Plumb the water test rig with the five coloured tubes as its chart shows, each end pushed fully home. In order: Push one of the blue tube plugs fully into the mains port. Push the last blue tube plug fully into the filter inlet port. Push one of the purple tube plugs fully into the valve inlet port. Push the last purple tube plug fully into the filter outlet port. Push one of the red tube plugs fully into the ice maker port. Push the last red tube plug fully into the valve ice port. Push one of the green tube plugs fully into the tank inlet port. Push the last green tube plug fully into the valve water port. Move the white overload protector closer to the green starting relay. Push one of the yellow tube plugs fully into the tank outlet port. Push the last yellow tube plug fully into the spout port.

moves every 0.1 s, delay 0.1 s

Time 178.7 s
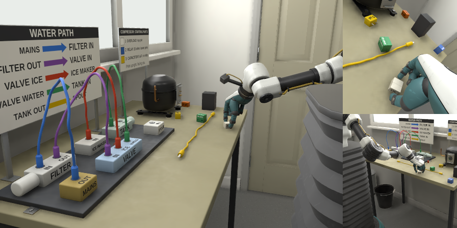C515 R552586528483598497483500599022t515521624i515572626m507544570r490541562l478540556e642522484

R499498499l501500502
R499496499r500500502
R499490500r500499501l500500502
R499485501r500499501
R497481505503497497500l500500501
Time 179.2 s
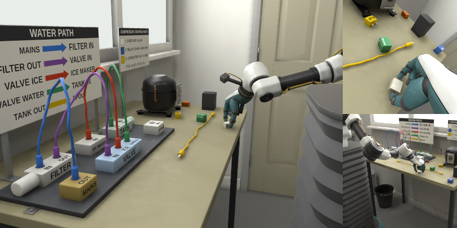C515 R552585528483598497483500599022t515521624i515573626m506543574r490541565l479539558e642520485

R496481509506494494500
R493486513509490492500
R492491514510488490500t500505500i500494500
R491497512510488488500
R490498510510488487500
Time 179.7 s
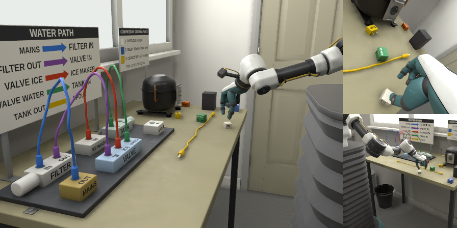C515 R551578534493600506471492595020t515522624i515572626m506543574r490540566l478539559e640517489

R490499509510487488500i500497499
R492498511511486488500t500506499i500493498m500500499r500500499l501500499
R494496514511486488500t500501500i500497500m501500500r499500500l501500500
R496495516511486488500t500506499i500494499m500500499r500500499l500500499
R496494517511486489500t499499501i499503501m500500501r500500501l500500501
